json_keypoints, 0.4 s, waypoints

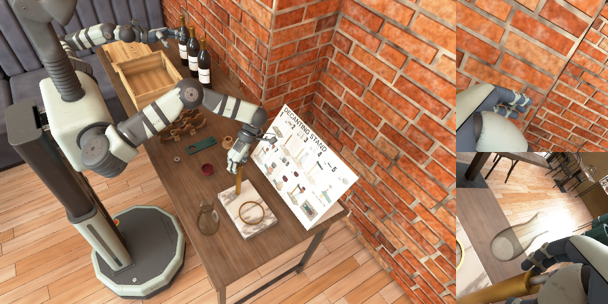R 473 -288 214, 2 -1 -100, -95 -31 -1, 33, tips 13 16 104, 20 62 105, 6 62 105, -9 34 55. L 484 272 421, 44 -88 -18, -90 -44 -2, 81, tips 13 10 103, 18 -89 104, 3 -89 105, -11 -90 102. Base. Camera 119 -833 1112, 31 54 -78, 88 -48 1
{"right": {"points": [470.6, -286.4, 334.3, 497.9, -279.4, 214.7, 447.8, -295.6, 213.9], "thumb": [12.6, 16.4, 104.1], "index": [20.3, 61.8, 105.4], "middle": [5.6, 61.6, 104.8], "ring": [-8.5, 33.7, 55.0]}, "left": {"points": [431.6, 377.4, 442.4, 439.3, 249.4, 420.1, 529.4, 294.1, 421.9], "thumb": [12.6, 10.3, 103.3], "index": [17.8, -89.0, 104.3], "middle": [3.4, -89.5, 105.3], "ring": [-10.6, -90.1, 102.1]}, "base": [0.0, 0.0, 0.000]}

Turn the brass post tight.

{"right": {"points": [470.8, -286.6, 333.8, 495.1, -280.7, 214.2, 450.9, -294.8, 213.5], "thumb": [12.6, 20.4, 104.1], "index": [20.3, 56.8, 105.4], "middle": [5.6, 57.6, 104.8], "ring": [-8.5, 33.8, 54.8]}, "left": {"points": [431.9, 376.9, 442.5, 439.6, 249.0, 420.0, 529.7, 293.6, 421.9]}}
